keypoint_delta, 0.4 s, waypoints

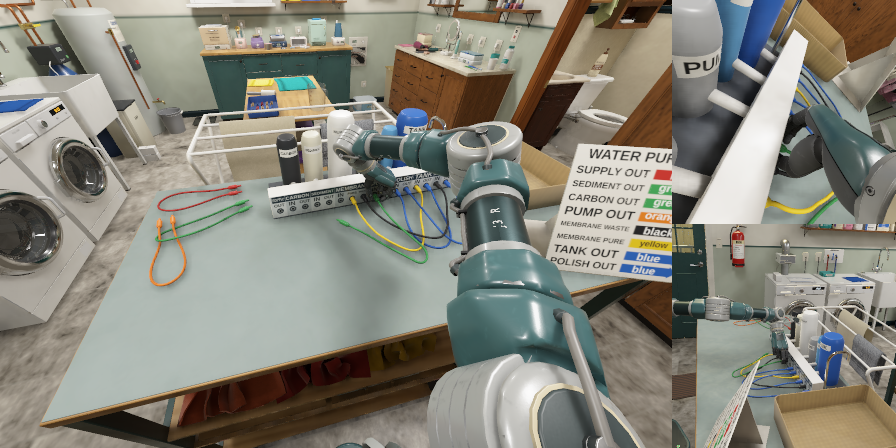R 129 473 630, -3 100 4, 98 3 18, 20, tips 14 29 124, 23 64 125, 8 64 125, -10 41 57, -22 41 52. Base. Head -36 43. Camera 1373, 0 68 73, 100 0 0

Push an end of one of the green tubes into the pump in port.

R500503466504498536515497520t501500500i501502499m499500501r500499506l501498507 B500500500
